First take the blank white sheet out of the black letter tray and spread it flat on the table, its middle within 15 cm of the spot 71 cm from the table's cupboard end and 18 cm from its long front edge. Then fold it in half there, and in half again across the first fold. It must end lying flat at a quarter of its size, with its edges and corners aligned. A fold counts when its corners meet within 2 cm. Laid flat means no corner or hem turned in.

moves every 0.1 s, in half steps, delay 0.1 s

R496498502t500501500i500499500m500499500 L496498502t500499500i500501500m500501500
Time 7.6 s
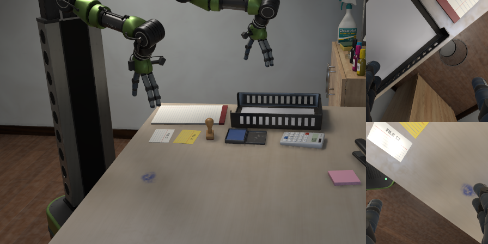C521 R461626636500600500554500416126t500425646i512574647m488574647e404544671 L570627743500600500446500584126t500575645i512426647m488426647e499551753

R494500485494504499500t500509500i500491500m500491500 L498494496498504500500t500491500i500509500m500509500
R490504461484508498500t500512500i500488500m500488500 L502488486494510499500t500488500i500512500m500512500
R486510430472514495500t500511499i500489499m500489499 L505482474490518501500t500489500i500511500m500511500
R480514405462518494500t500510499i500490499m500490499 L508478467486524500500t500489500i500511500m500511500
R476512387455520491500t500511500i500489500m500489500 L508474461486528500500t500489500i500511500m500511500
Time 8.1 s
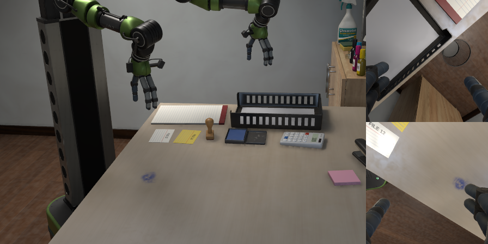C521 R459628629501599490549491413105t500438646i512560647m488560647e402544670 L571625740499600496452503588106t500562646i512439647m488439647e498552753

R472506376451522490500t500512500i500488500m500488500 L509472459484530500500t500489500i500511500m500511500
R468498374449522490500t500512500i500488500m500488500 L509470459484530500500t500489500i500511500m500511500
R464490371447522490500t500512500i500488500m500488500 L509468459484530500500t500489500i500511500m500511500
R462484373447520490500t500512500i500488500m500488500 L506468460486532500500t500489500i500511500m500511500
R460476373445520490500t500512500i500488500m500488500 L506468460486532500500t500489500i500511500m500511500
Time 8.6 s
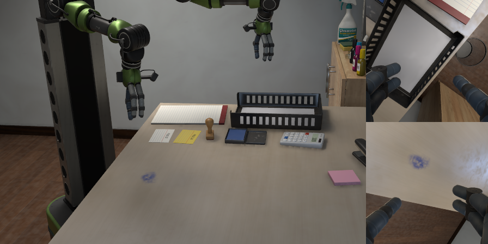C521 R454628601503589455533457416070t500456645i512543647m488543647e397547668 L574619731497599485472513595072t500545646i512456647m488456647e499551751

R456470374445518490500t500512500i500488500m500488500 L504468462486532500500t500489500i500512500m500512500
R454462376445518490500t500503500i500497500m500497500 L504468462486532498500t500488500i500512500m500512500
R451454380445516488500t500512497i500490498m500491498 L504466464488534499500t500488500i500512500m500512500
R449448384445514488500t500502500i500498500m500498500 L502466466488534499500t500487500i500513500m500513500
R446440387445512488500t500511498i500491499m500491499 L502464466490534499500t500496499i500502499m500502499
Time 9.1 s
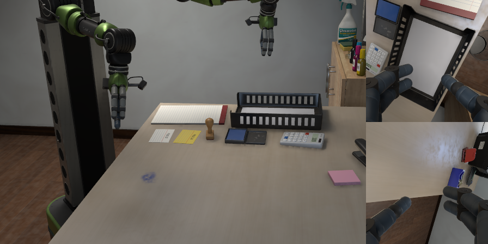C521 R445621573501565424518425436041t500471644i512529646m488529646e391549666 L575613723492597477496523597037t500527646i512473647m488473647e499550749

R446434393445510488500t500498501i500501501m500501501 L502466468490534497500t500491497i500507498m500507498
R445424399443508488500t500507499i500494499m500494499 L502466468490534497500t500495500i500505500m500505500
R444420405443506488500t500496502i500502501m500502501 L499466470490534497500i500504501m500504501
R443414413443504488500t500497501 L499464470492534497500t500499501i500503501m500503501
R445408419443502488500 L499464472492534497500t500491497i500507498m500507498
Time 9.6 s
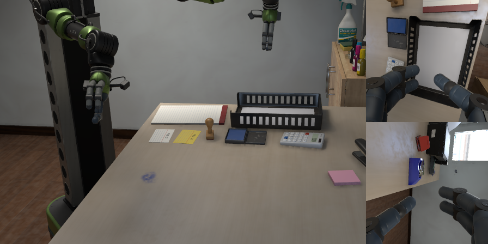C521 R434605550500530405507405470035t500474645i512526646m488526646e385552665 L576606716487595473521529593020t500519646i512481647m488481647e499550747

R446402429443498488500 L497464472494534497500t500499500i500502500m500502500
R446400440445494488500 L497466473494534495500t500502501
R447398450445492490500 L497464473494534495500
R450396458445488490500 L499466476494534495500i500499500m500499500
R455398469445486492500 L498464478494534495500
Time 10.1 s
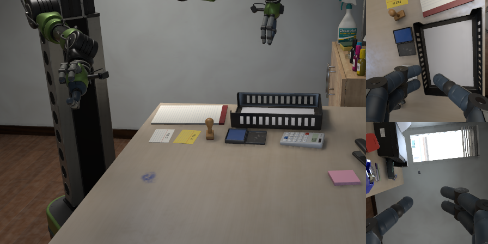C521 R424584535503490401498401510040t500471646i512528647m488528647e378555665 L576599709483595473545532583017t500518646i512484647m488484647e499549745

R458398479447482492500 L498466478496534496500
R463402492448478494500 L498464480497534494500
R468404502450472496500 L498464480497534494500
R472412513454468499500 L498464480497534494500
R475420525455464503500 L498464480499534492500
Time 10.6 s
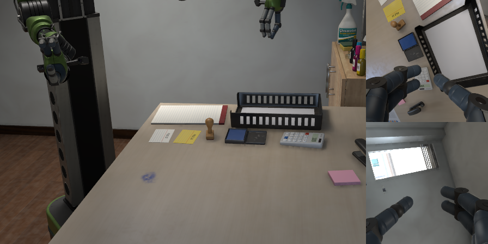C521 R417562532517453413489412546040t500471646i512528647m488528647e371558666 L577592705479595475566532568018t500518646i512483647m488483647e499548743

R480434534461464506500 L500466484499532492500
R484450538469464507500 L500470486501528492500
R487462541477466507500 L499474488501524494500
R491474547483464512500 L499474488501526494500
R492482555484458516500 L499470488501528492500
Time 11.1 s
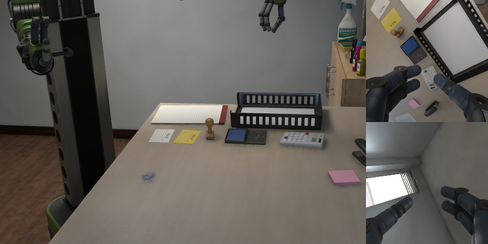C521 R414550539538435434478424561040t500471646i512528647m488528647e363560668 L577585701479596480580528552018t500518646i512483647m488483647e499548742

R491498563488454521500 L500466486501532492500
R488514569493450523500 L500466486501532490500
R486530573499450526500 L502464486503534490500
R482546574507452529500 L504464486503534488500
R478558574515456532500 L504462486503532488500
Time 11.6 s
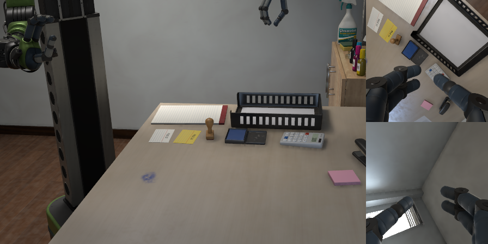C521 R413552553567441456469423556040t500471646i512528647m488528647e357563672 L578579698482597486592522532018t500518646i512483647m488483647e499547740

R471568575521460532500 L504462486503532488500
R463572574524462533500 L503464488505532489500
R458578574528466533500 L505462489506532487500
R452580571532470534500 L505462489506532487500
R446580570536474534500 L506462487506532487500
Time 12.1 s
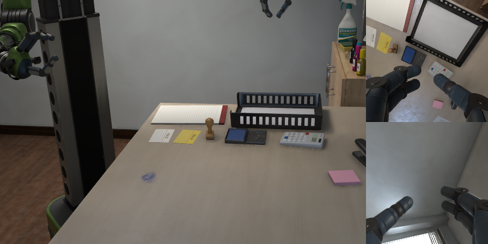C521 R407568569589466470477409534040t500471646i512528647m488528647e351566678 L579571695488599493599513509018t500518646i512483647m488483647e499546738

R444576568537478532500 L505464489506530487500
R444568564537482530500 L503466490506526487500
R450556555531486526500 L503472492503522488500
R459544544526490519500 L503476494503518490500
R473528529517494512500 L502484498503512494500
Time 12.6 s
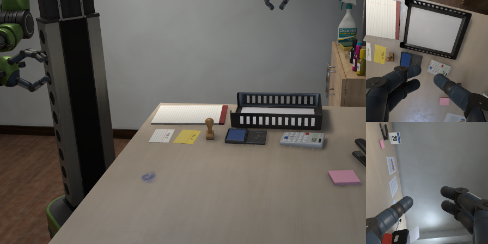C521 R395584582597494477496400506040t500471646i512528647m488528647e348567682 L581564693496600499599503489018t500518646i512483647m488483647e499545736

R486512515509496507500
hold
R498498502
hold
hold
L498498502
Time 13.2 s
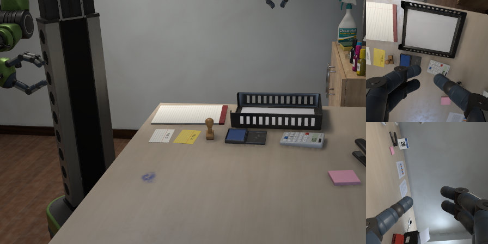C521 R393587585598500479500400500040t500471646i512528647m488528647e347567682 L581563692498600500599502485018t500518646i512483647m488483647e499545736

hold
R498498504 L498498502
L496498504
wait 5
R500504502e500506498 L500504502e502504498
R500514502e500516498 L500514502e502514498
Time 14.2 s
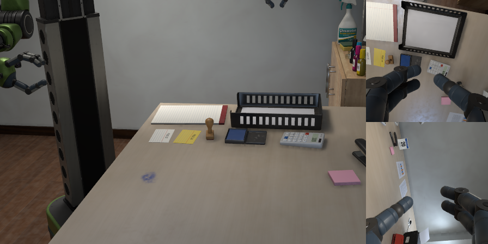C521 R393587585598500479500400500040t500471646i512528647m488528647e347567683 L581563692498600500599502486018t500518646i512483647m488483647e498545736

R498524502e500526498 L498524502e502524498
R498532502e500534498 L498532502e500532498
R498540502e500542498 L498540502e500540498
R498548502e500548496 L498548502e500548498
R500558502e500552496 L498556502e500552500
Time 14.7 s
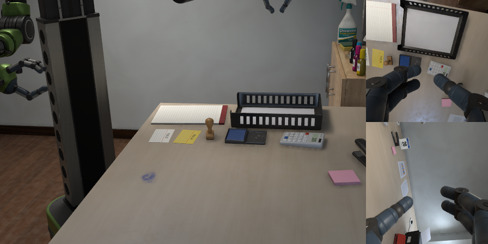C521 R393593585598500479500400500040t500471646i512528647m488528647e347573683 L581568692498600500599502486018t500518646i512483647m488483647e498551736

R500562502e500552496 L498560502e498554500
R500560502e500552496 L498560502e498554500
R498556502e500552496 L500558502e500552500
R498552502e500552496 L500554502e500552498
R498552502e500552498 L500550502e502550498
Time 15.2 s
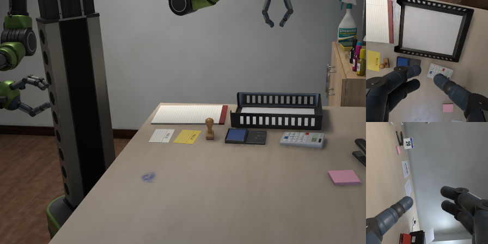C521 R393606585598500480500400500040t500471646i512528647m488528647e347584683 L581581692498600500599502486018t500518646i512483647m488483647e498563736

R498552502e500552498 L498550502e500550498
R498550502e500552498 L498548502e502550498
R500550502e500552498 L498550502e500552498
R500550502e500552498 L498548502e502550498
R500552502e500552496 L498552502e500550498
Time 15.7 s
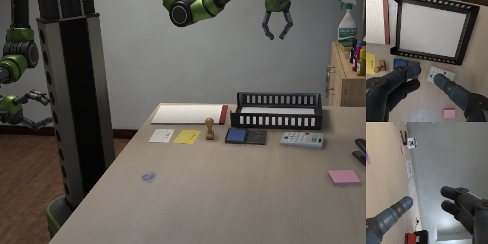C521 R393617585598500479500400500040t500471646i512528647m488528647e347595683 L581593692498600500599502486018t500518646i512483647m488483647e498574736

R498550502e500550496 L498550502e500550498
R498550502e500550496 L498550502e500550498
R498548502e500550498 L500548502e502548498
R500548502e500550498 L500548502e502548498
R500548502e500550498 L500548502e502548498
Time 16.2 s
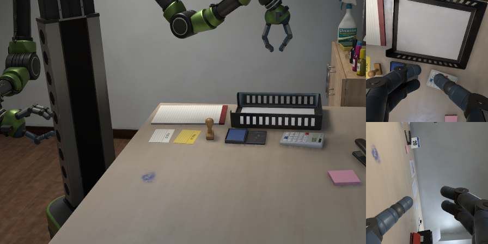C521 R393628585598500480500400500040t500471646i512528647m488528647e347606683 L581604692498600500599502486018t500518646i512483647m488483647e498585736

R500548502e500550498 L498548502e502550498
R498552500e500550496 L498550502e500550498
R498550500e500550496 L498550502e500550498
R498550500e500550498 L498548502e500550498
R498550502e500552498 L498550502e500550498
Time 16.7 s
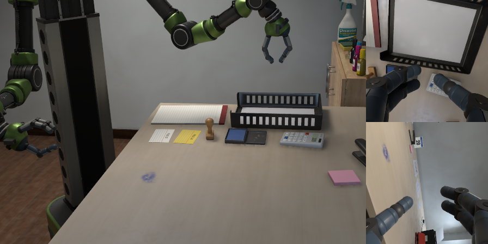C521 R393639585598500479500400500040t500471646i512528647m488528647e347617682 L581615692498600500599502486018t500518646i512483647m488483647e498596736

R500548502e500552498 L498548502e502550498
R500550502e500552498 L500550502e502550498
R500550502e500552498 L500550502e502550498
R498552502e500552498 L500552502e500550498
R498550502e500552498 L498550502e500550498
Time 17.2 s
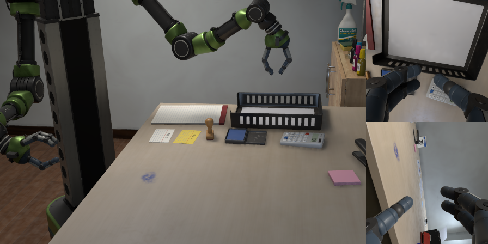C521 R393650585598500479500400500040t500471646i512528647m488528647e347629682 L581626692498600500599502486018t500518646i512483647m488483647e498607736

R498550502e500552498 L498550502e500550498
R500550502e500552498 L498550502e500550498
R500550502e500552498 L498550502e500550498
R500552502e500552498 L498552500e500550498
R500552500e500552498 L500550500e500550498
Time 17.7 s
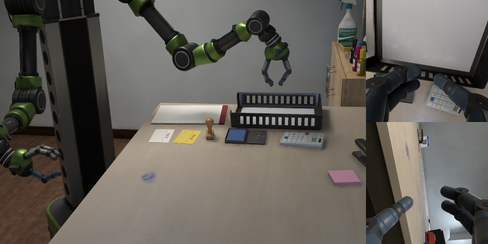C521 R393661585598500479500400500040t500471646i512528647m488528647e347640683 L581637693498600500599502486018t500518646i512483647m488483647e498619736

R498550500e500552498 L500550502e502550498
R498546500e500552498 L500544502e502550498
R498538502e500552498 L498538502e504548496
R500530502e500542498 L498530502e504538496
R500520502e500528498 L498520502e502526498
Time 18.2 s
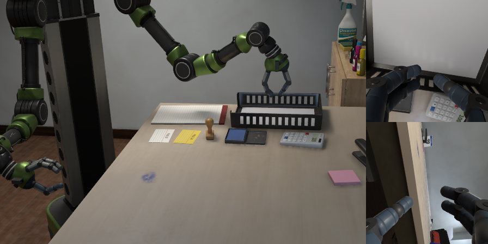C521 R393672585598500479500400500040t500471646i512528647m488528647e347651682 L581647692498600500599502486018t500518646i512483647m488483647e498630736

L500512502
hold
R498502502
L498500502
hold
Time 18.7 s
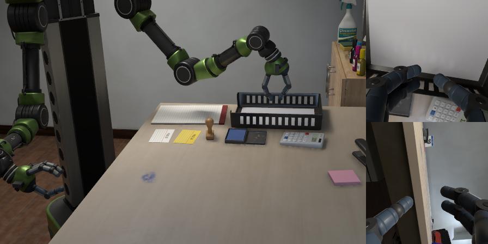C521 R393674585598500479500400500040t500471646i512528647m488528647e347655683 L581650693498600500599502486018t500518646i512483647m488483647e499633736

hold
L498524496500502500500
L497550490
L497576488500504500500
L497584488
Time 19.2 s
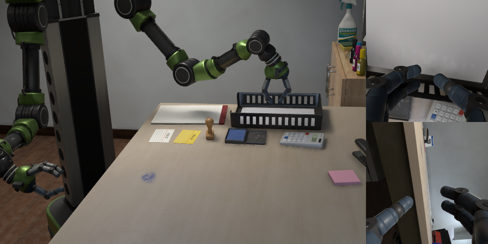C521 R393675585598500479500400500040t500471646i512528647m488528647e347655682 L581655691498600500599502485018t500518646i512483647m488483647e498634736

L497582492
L496574496
L498558498
L500542500
L500526502
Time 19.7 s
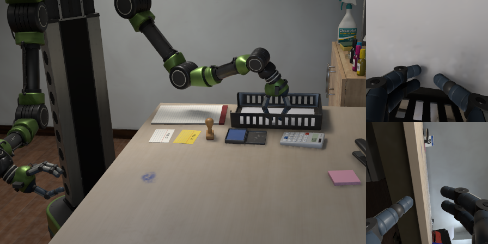C521 R393675585598500479500400500040t500471646i512528647m488528647e347655682 L580671690498600500599502484018t500518646i512483647m488483647e494637737

hold
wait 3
L498504502
L498506502
L498508502500500500500
hold
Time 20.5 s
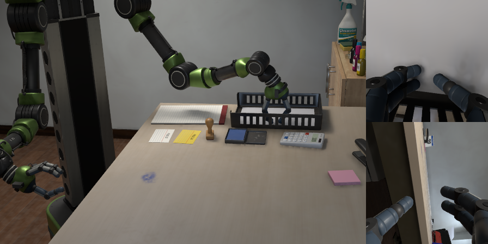C521 R393675585598500479500400500040t500471646i512528647m488528647e347655682 L581673690499600500599501484017t500518645i512483647m488483647e493638738

Lt500501500
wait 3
Lt500497500i500505500m500505500
hold
Lt500496500
Lt500496500i500505500m500505500
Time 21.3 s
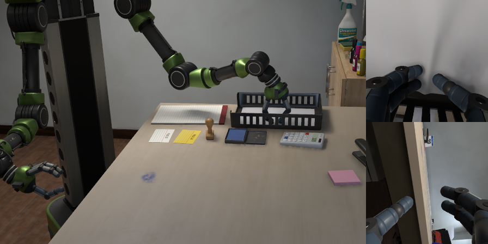C521 R393675585598500479500400500040t500471646i512528647m488528647e347655682 L581673690499600500599501484013t500516645i512486646m488486647e493638738

Lm500505500
L498508504t500497501i500505500m500505500
Lt500497501i500504500m500505500
Lt500496500i500504500m500505500
Lt500496500i500505500m500505500
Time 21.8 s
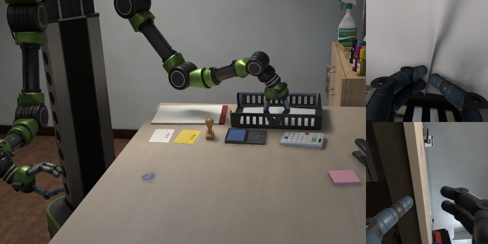C521 R393675585598500479500400500040t500471646i512528647m488528647e347655682 L581673689499600500599501484002t500511645i512492646m488492647e493638738

Lt500496500i500505500m500505500
Lt500501500i500505500m500501500
Lt500495498i500504498m500505498
Lt500484493i500511494m500513494
L500508502t500476487i500517490m500519490
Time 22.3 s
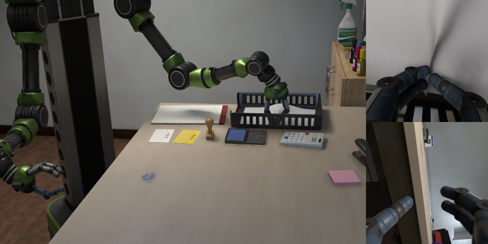C521 R393675585598500479500400500040t500471646i512528647m488528647e347655682 L580673690499600500599501484000t500511646i512496647m488495647e493638738

Lt500474484i500519489m500521488
Lt500474485
hold
Lt500475486m500519490
L498508504i500518490
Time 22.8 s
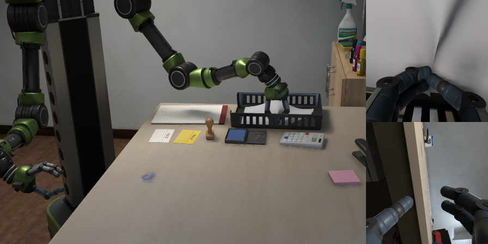C521 R393675585598500479500400500040t500471646i512528647m488528647e347655682 L581673689499600500599501484000t500508645i512498646m488497646e493638738

hold
hold
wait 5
L498492502
L498484504
L498466502
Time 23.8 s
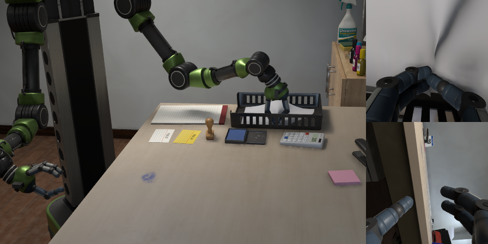C521 R393675585598500479500400500040t500471646i512528647m488528647e347655682 L581673690499600500599501484000t500508645i512498646m488497646e493638738

L498448502
L498430502
L498418502
L498404502
L498394502500500498500
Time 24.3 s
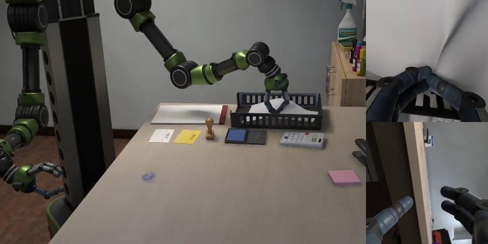C521 R393675585598500479500400500040t500471646i512528647m488528647e347655682 L580663690499600500599501484000t500508644i512498646m488497646e495636736

L492384499500498496500
L486380498499496492500
L480382496499492488500
L476386495498490484500
L475396493498490484500
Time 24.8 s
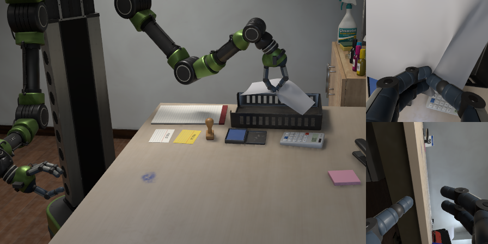C521 R393675585598500479500400500040t500471646i512528647m488528647e347655682 L579639689503600500599497486000t500508644i512498645m488497646e499631732

L475406493498490484500
L477420493498492484500
L478434496500492486500
L486456498
hold
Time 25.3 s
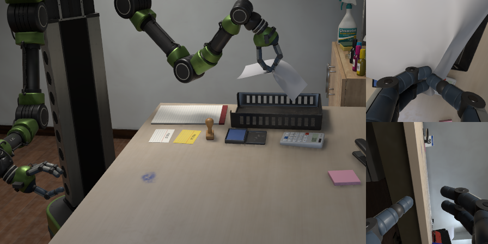C521 R393675585598500479500400500040t500471646i512528647m488528647e347655682 L574619688516599499598484493000t500507644i512498646m488497646e499628727

hold
L500498502
hold
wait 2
L483500490500504500500
L466500476500508500500
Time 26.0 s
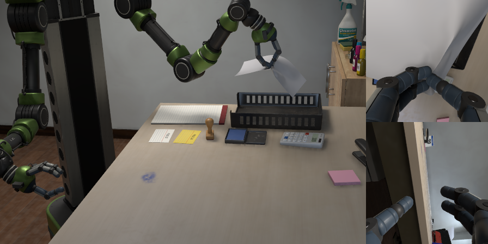C521 R393675585598500479500400500040t500471646i512528647m488528647e347655682 L573617687517598499598483494000t500507644i512498646m488497646e499627726

L448500462500514500500
L437500453498516500500
L424502443498520500500
L415502436500522500500
L405504429500524500500
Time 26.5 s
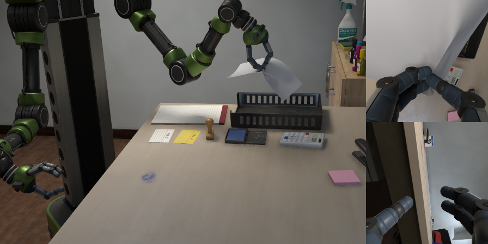C521 R393675585598500479500400500040t500471646i512528647m488528647e347655683 L563617679517598497597482485000t500507644i512498646m488497646e494629723

L398502422500526500500
L392504419498528500500
L390504419500530500500
L392504419500530500500
L393502417500528500500
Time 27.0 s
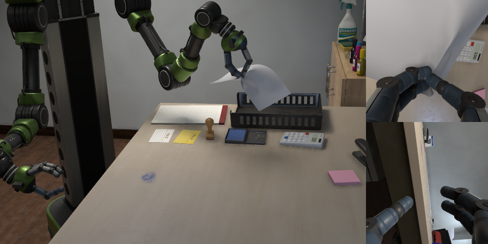C521 R393675585598500479500400500040t500471646i512528647m488528647e347655683 L542618662517598494592482466000t500507644i512498645m488497646e482632717

L393504417498528500500
L393504417498528500500
L392504419498530500500
L392504419498530500500
L392502419500530500500
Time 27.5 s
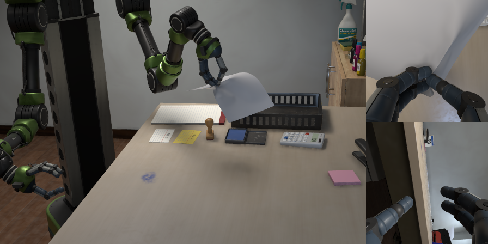C521 R393675585598500479500400500040t500471646i512528647m488528647e347655683 L519619643516598490583481447000t500507644i512498645m488497646e471632710

L392504419500528502500
L395508418500528502500
L394516420500526502500
L396528422500526500500
L398538424500524502500
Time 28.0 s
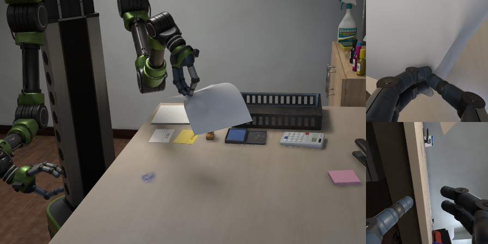C521 R393675585598500479500400500040t500471646i512528647m488528647e347655683 L496621625513598488570482431000t500507644i512498645m488497646e460630704

L404554427500524502500
L407564429502522504500
L411574434504520504500
L415578436504518504500
L416584442504518504500
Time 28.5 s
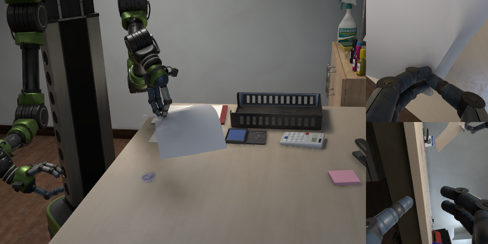C521 R393675585598500479500400500040t500471646i512528647m488528647e347655683 L475633608510599488558484420000t500507644i512498645m488497646e451629701

L419590449506518505500
L427596468509516507500
L439600487511514507500
L453596507511512507500
L466590518511508507500
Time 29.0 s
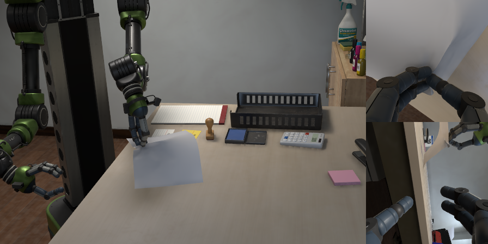C521 R392675585598500479500400500040t500471646i512528647m488528647e347655683 L458653598505600493548492413000t500507644i512498645m488497646e445627699

L477576522509506507500
L482568520508504505500
L486552517
L490542513
L495524508
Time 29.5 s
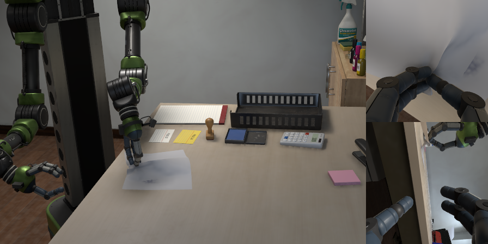C521 R393675585598500479500400500040t500471646i512528647m488528647e347655683 L452669602500600500544500410000t500507644i512498645m488497646e444631703

hold
hold
hold
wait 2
L504498504
hold
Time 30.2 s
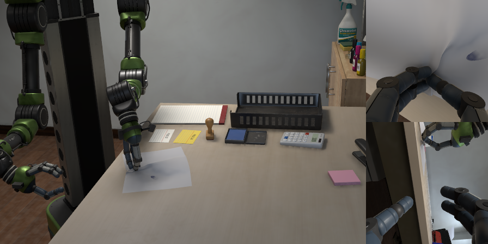C521 R393675585598500479500400500040t500471646i512528647m488528647e347655683 L452673602500600500544500410000t500507644i512498645m488497646e443632704

hold
L502498502
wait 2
Lt500480488i500515492m500516491
Lt500494495i500501497m500502496
Lt500510500i500486500m500487500
Lt500516502i500485501m500481501
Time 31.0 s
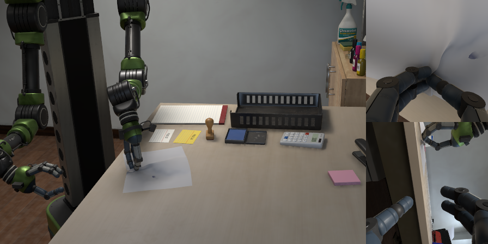C521 R393675585598500479500400500040t500471646i512528647m488528647e347655683 L452673603500600500544500410000t500507644i512498645m488497645e443632704

Lt500518503i500480502m500481502
Lt500509501i500488501m500490501
Lt500503500i500494500
Li500499500
hold
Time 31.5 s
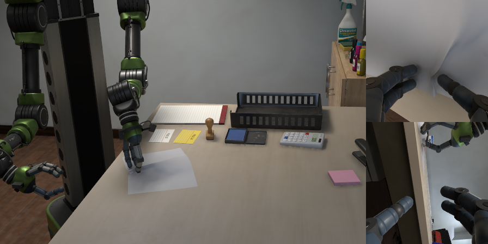C521 R393675585598500479500400500040t500471646i512528647m488528647e347655683 L452673603500600500544500410029t500524645i512478646m488478647e443632704

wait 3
L505504492t500509500i500491500m500491500
L510510485t500517500i500483500m500483500
L510516485t500520500i500480500m500480500
L505518492
L502512500500500502500t500510500
L500512504t500506500m500495500
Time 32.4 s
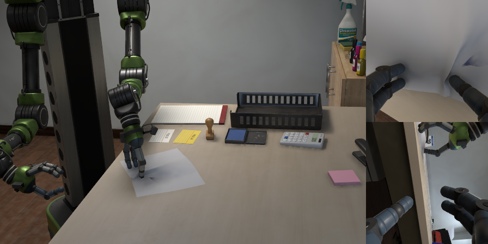C521 R393675585598500479500400500040t500471646i512528647m488528647e347655683 L453674600500600500544500410066t500543645i512459646m488460646e444630702

Li500496501m500494501
hold
Li500496501m500494501
Lm500494501
Li500496500m500494500
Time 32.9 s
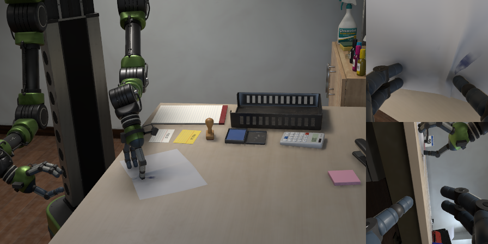C521 R393675585598500479500400500040t500471646i512528647m488528647e347655682 L453674600499600500544501410072t500547645i512457646m488458646e444630701

L499508508t500501500m500493500
L499498506
L499480506
L501456506
L504432504500498500500t500497500i500503500m500503500
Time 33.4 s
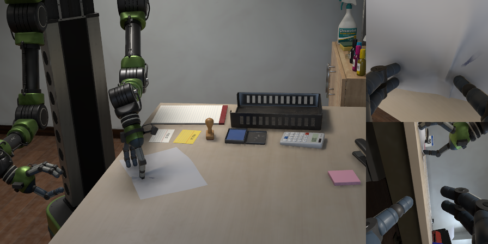C521 R393675585598500479500400500040t500471646i512528647m488528647e347655682 L453673600499600501544501410077t500547645i512454646m488452647e444630701

L513420511500488500500t500491500i500508500m500509500
L524420517500476500500t500498500i500502500m500503500
L536440524500466498500i500499500m500501500
L543462529500458500500
L547480531500454500500
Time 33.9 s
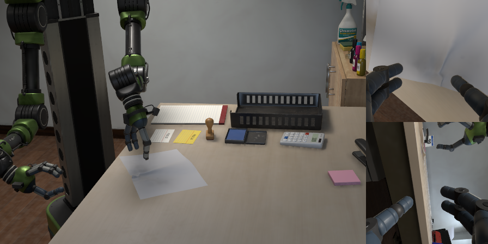C521 R393675585598500479500400500040t500471646i512528647m488528647e347655683 L457659603500600500556500417070t500544645i512457646m488456647e445628700

L547486533500452500500
L547490533500454498500
L547490531502454498500
L547490531502454500500
L545490529500456500500
